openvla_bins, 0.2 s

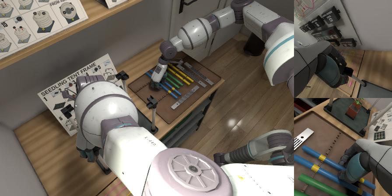R 91 -89 1245, 18 44 88, -72 67 -18, 15, tips 22 40 153, 33 75 155, 9 76 155. L -205 189 725, 2 57 82, 6 -82 57, 28, tips 21 -34 153, 33 -83 155, 7 -81 154. Base. Camera 1003, -1 -57 -82

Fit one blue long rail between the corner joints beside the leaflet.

128 128 128 128 128 128 24 128 124 128 128 126 128 128 127 128 128 121 118 128 128 128 84 128 131 129 129 126 128 129 125 128 128 128 128
